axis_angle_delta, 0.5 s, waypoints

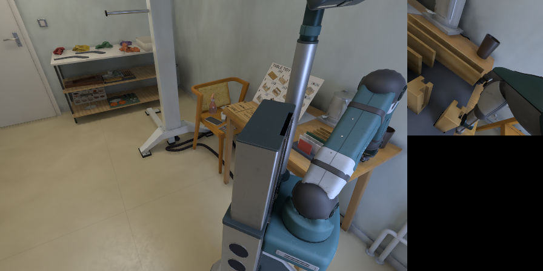R 253 533 767, -13 9 -99, 56 83 1, 69, tips 13 -10 124, 14 105 124, 6 44 74. Base. Camera -15 -508 1475, -39 74 -56, 89 46 -2

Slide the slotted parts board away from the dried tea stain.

position: -3.7 1.1 0.0; rotation: 0.24 0.36 0.90 2.8; gripper: 6.9; thumb: 0.5 -0.1 0.0; index: 0.3 -0.2 0.1; middle: 0.0 0.0 0.0
base: 0.0 0.0 0.0
